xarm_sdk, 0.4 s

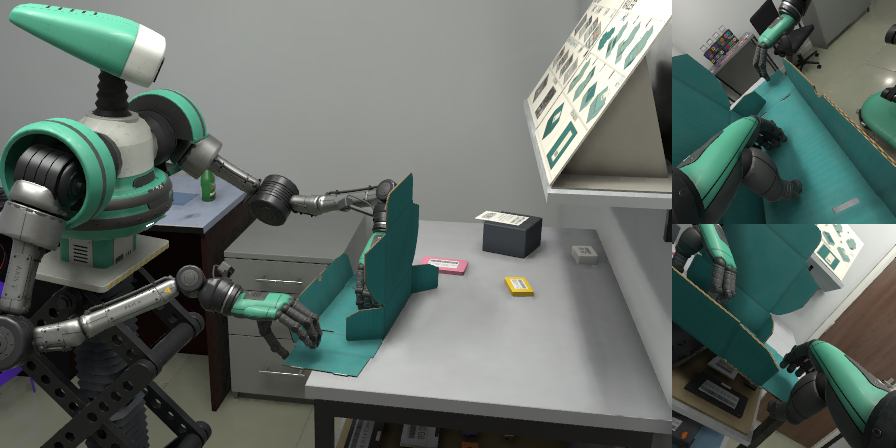R 472 -170 19, 51 3 -86, 86 7 51, 52, tips 15 13 124, 21 80 126, 4 81 125, -13 81 121, -27 83 110. L 550 67 17, -3 0 -100, 7 100 -1, 61, tips 15 -9 124, 21 -85 125, 4 -84 125, -12 -86 121, -28 -88 109. Base. Camera 849 -1334 636, -24 92 -30, 97 25 -1
right.set_servo_cartesian([471.6, -169.8, 18.7, 149.5, 0.4, 94.6])
right.set_gripper_position(461)
right.move_thumb(15.4, 13.5, 124.1)
right.move_index(21.1, 80.3, 125.5)
right.move_middle(4.4, 80.8, 125.2)
right.move_ring(-12.5, 81.1, 121.5)
right.move_little(-27.3, 83.0, 109.5)
left.set_servo_cartesian([549.8, 66.8, 17.3, -179.6, -1.8, 175.9])
left.set_gripper_position(539)
left.move_thumb(14.6, -8.6, 124.4)
left.move_index(20.9, -85.4, 125.3)
left.move_middle(4.0, -83.6, 125.0)
left.move_ring(-12.5, -86.0, 121.3)
left.move_little(-27.6, -87.9, 109.1)
base.move(0.0, 0.0, 0.0)

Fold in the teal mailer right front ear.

right.set_servo_cartesian([488.7, -173.3, 18.3, 149.5, 0.3, 97.8])
right.set_gripper_position(458)
right.move_thumb(15.4, 13.8, 124.2)
right.move_ring(-12.6, 81.3, 121.5)
right.move_little(-27.2, 82.9, 109.5)
left.set_servo_cartesian([547.3, 70.4, 8.0, -180.6, -2.3, 179.3])
left.set_gripper_position(537)
left.move_thumb(15.6, -6.9, 124.5)
left.move_index(21.1, -86.2, 125.3)
left.move_middle(4.0, -80.7, 126.0)
left.move_ring(-12.5, -85.9, 121.3)
left.move_little(-27.7, -87.9, 109.1)
base.move(0.0, 0.2, 0.0)
